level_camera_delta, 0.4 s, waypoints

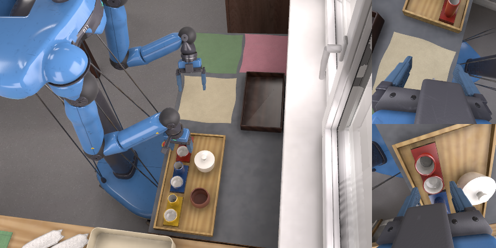R -222 1394 757, 4 100 -1, 97 -4 -24, 68. L -171 1355 1027, -2 82 -58, -100 0 4, 94. Base. Camera 1479, -12 84 52, 99 14 0

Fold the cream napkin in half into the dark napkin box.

R504464499498495487500 L500500500 B500500500
